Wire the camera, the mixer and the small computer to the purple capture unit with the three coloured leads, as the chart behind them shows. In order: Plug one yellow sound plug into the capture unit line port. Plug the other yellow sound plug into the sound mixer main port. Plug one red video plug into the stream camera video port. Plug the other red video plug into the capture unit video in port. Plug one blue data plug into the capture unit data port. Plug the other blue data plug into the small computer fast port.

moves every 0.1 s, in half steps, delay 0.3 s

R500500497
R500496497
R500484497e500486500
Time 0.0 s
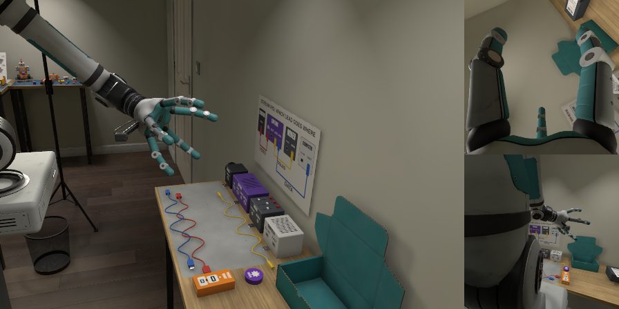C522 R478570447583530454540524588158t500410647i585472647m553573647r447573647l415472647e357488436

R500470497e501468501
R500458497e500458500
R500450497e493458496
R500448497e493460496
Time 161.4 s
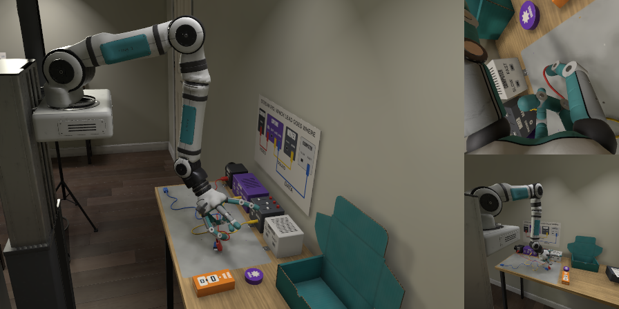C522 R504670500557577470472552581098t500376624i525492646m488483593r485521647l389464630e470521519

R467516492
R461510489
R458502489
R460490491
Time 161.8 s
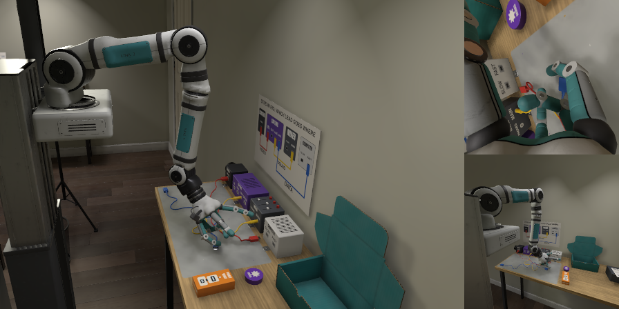C522 R498676499557577470472552581098t500376624i525492647m488483593r485521647l389464630e471527518

R463482491
R473478494
R484478497
R490482499
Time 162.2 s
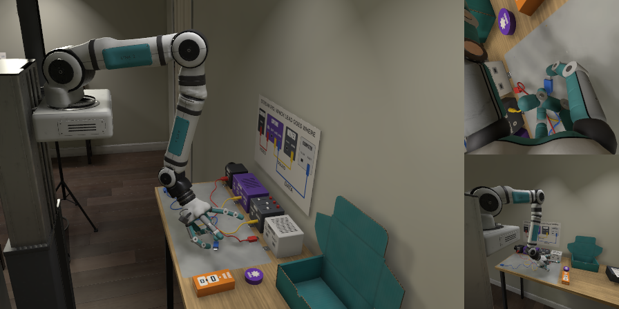C522 R491675498557577470472552581098t500376624i525492647m488483593r485521647l389464630e471526516

R493486499
R494490497
R496492499
hold
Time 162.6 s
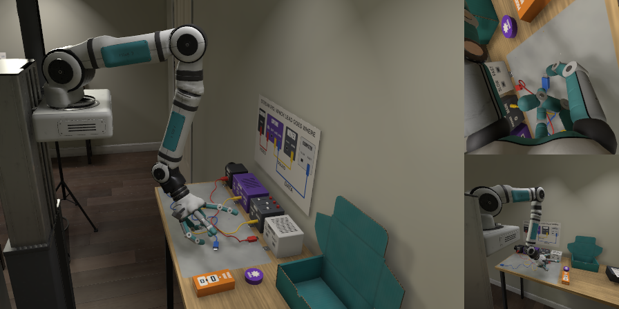C522 R487671497557577470472552581098t500376624i525492647m488483593r485521647l389464630e471523516

hold
hold
hold
hold
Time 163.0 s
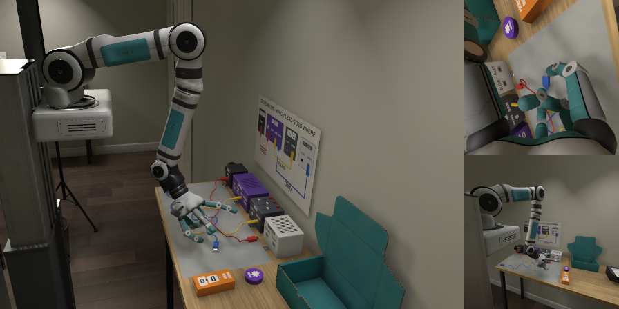C522 R487670497557577470472552581098t500376624i525492647m488483593r485521647l389464630e470522516

R507494501501490499500
R516488506500482497500
R523484507501476496500
R527482511501470496500
R530484511501466496500
R530486511500466494500
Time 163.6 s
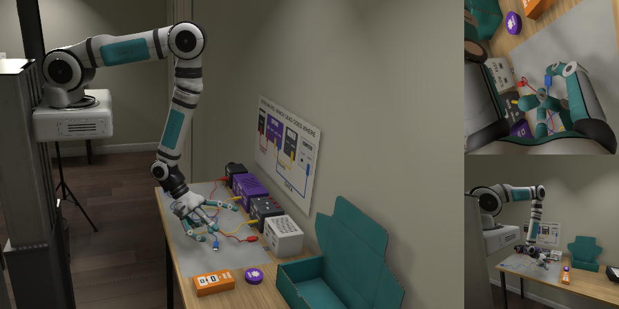C522 R490669499560576475466552578098t500376624i525492647m488483593r485521647l389464630e470521512

R530490511500466494500
R532492513501466496500
R533496511501468496500
R533498511501468496500
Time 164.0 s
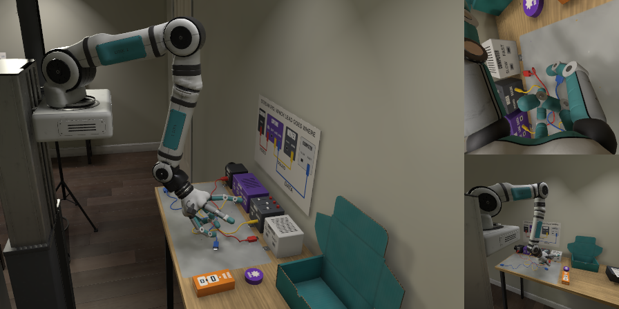C522 R498665502568573493447554565098t500376624i525492647m488483593r485521647l389464630e468518504

R532500513501466496500
R530502511501466496500
R527504511501470496500
R526504510501474496500
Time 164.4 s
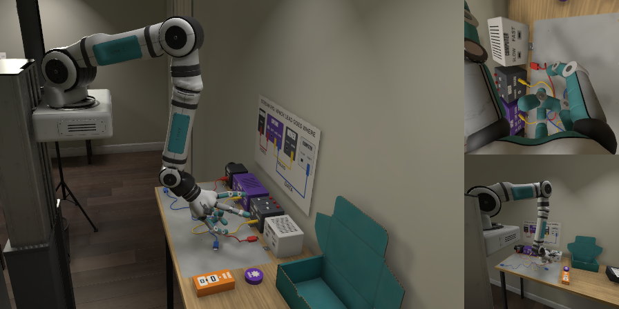C522 R506665505569571511434556550098t500376624i525492647m488483593r485521647l389464630e467519497

R519502506500480497500
R510500504501488499500
hold
R499498501500498500500
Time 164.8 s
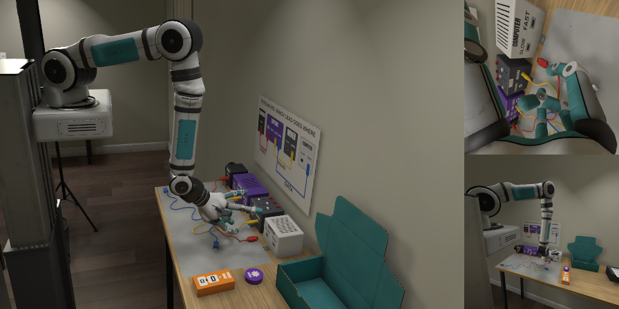C522 R511666507568570523428558538098t500376624i525492647m488483593r485521647l389464630e467521493

hold
hold
R499500499
hold
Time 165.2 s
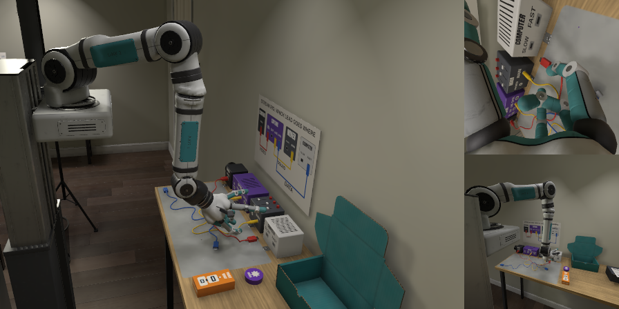C522 R512666508567570526426558535098t500376624i525492647m488483593r485521647l389464630e467521492

Ri492502500r505494500
hold
hold
hold
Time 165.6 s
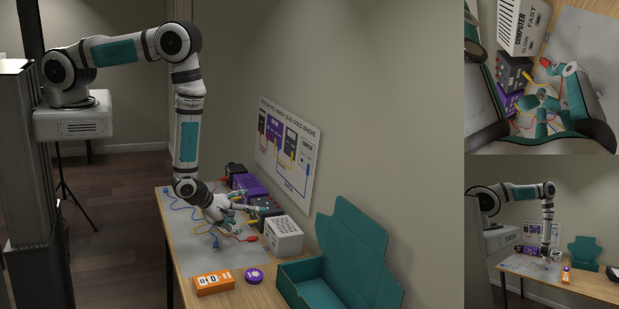C522 R512666508567570526426558535097t500376624i524492647m488483593r485520647l389464630e467521492

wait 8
R499498501
hold
hold
hold
R510502507
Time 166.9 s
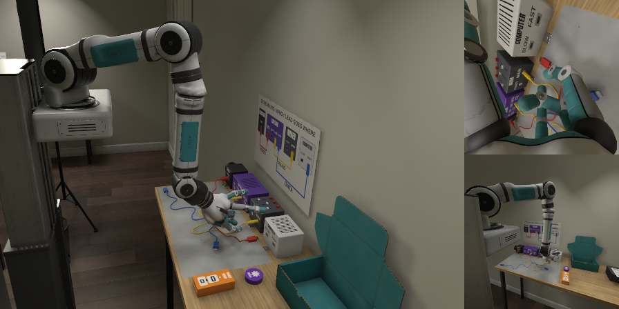C522 R512666508567570526426558535093t500376624i517494647m488483593r489515647l389464630e467521492

R526508513
R538514518
R545518519
R539518516499502499500
R527516511
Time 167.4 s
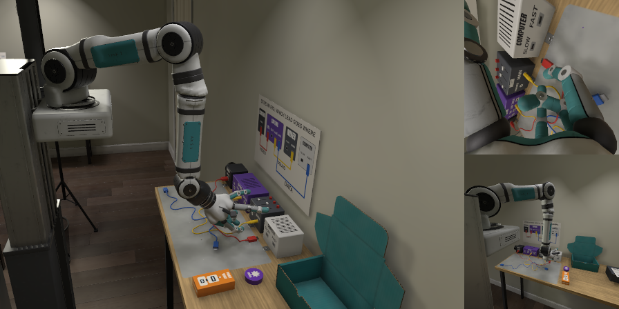C522 R516668510567570526426558535093t500376624i517494647m488483593r489515647l389464630e468523495

R515516508
R506516503
R500518500
R499520499
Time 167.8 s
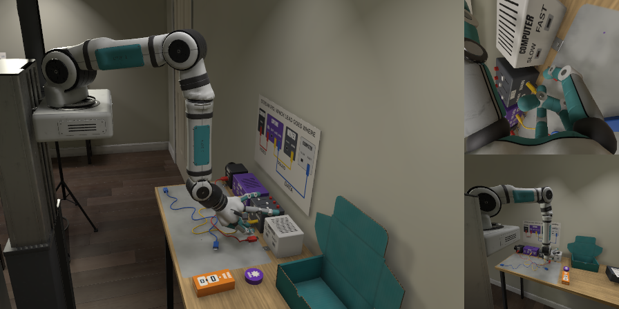C522 R524672513567569525427558535093t500376624i517494647m488483593r489515647l389464630e470528499

R500518500
R497518500
R497518500
R497518500
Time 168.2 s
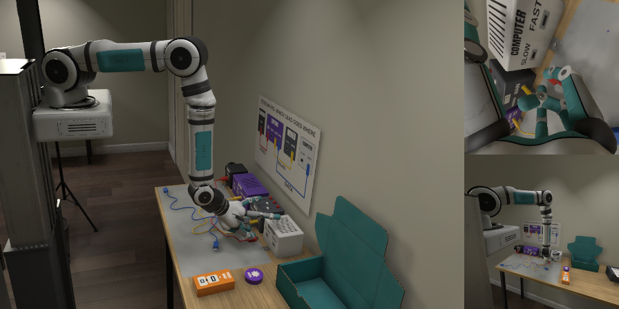C522 R525677513567569525427558535093t500376624i517494647m488483593r489515647l389464630e471533499

R497516500
R499512499
R499508499i500501500
Ri500502500r501500499
